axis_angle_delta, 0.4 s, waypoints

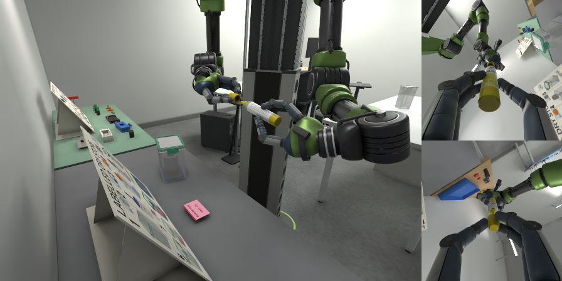R 441 55 331, 37 91 -21, -82 42 39, 9, tips 0 -13 144, 12 13 146, -12 14 145. L 484 162 305, -37 -90 22, 53 -39 -75, 16, tips 0 16 144, 12 -18 146, -12 -16 146. Base. Camera 989 316 457, -79 -48 -39, -51 86 -1

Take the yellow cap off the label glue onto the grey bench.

right position: 0.0 0.0 0.1; rotation: 0.36 0.91 -0.21 57.7; gripper: 0.0; thumb: 0.0 1.7 -0.8; index: 0.0 -1.4 -0.6; middle: 0.0 -1.7 -0.7
left position: 0.0 0.0 0.0; gripper: 0.1; thumb: 0.0 -1.9 -0.8; index: 0.0 1.8 -0.7; middle: 0.0 1.5 -0.6
base: 0.0 0.0 0.0
